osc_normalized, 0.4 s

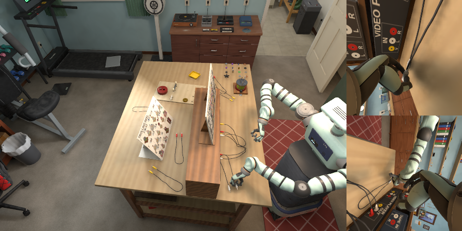R 498 -162 216, 71 0 -71, 1 100 0, 9, tips 15 24 90, 14 55 92, 6 36 62. L 678 64 33, 11 56 -82, -98 19 0, 2, tips 15 -28 90, 15 -49 92, 5 -37 53. Base. Camera 1121 519 1413, -9 -65 -76, -98 21 -6

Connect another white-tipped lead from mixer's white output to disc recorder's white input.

[0.000, 0.000, 0.000, 0.000, 0.000, 0.000, 0.76, 0.000, 0.000, 0.000, 0.000, 0.000, 0.000, 0.000, 0.000, 0.000, -0.023, -0.106, 0.363, 0.074, -0.030, -0.323, 0.99, 0.000, 0.000, 0.000, 0.000, 0.000, 0.000, 0.000, 0.000, 0.000, 0.000, 0.000, 0.000]
